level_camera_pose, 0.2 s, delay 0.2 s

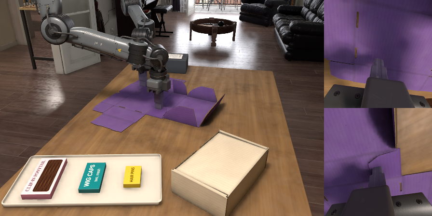R -16 529 1038, 1 100 0, -49 1 -87, 0. L -89 504 1212, 0 100 0, -49 0 -87, 0. Base. Camera 552, 0 46 89, 100 1 0
R496632510501600500451501413000 L478626553500600500451500413000 B500500500

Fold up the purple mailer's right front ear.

R495634510500600500451500413000 L464633562500600500451500413000
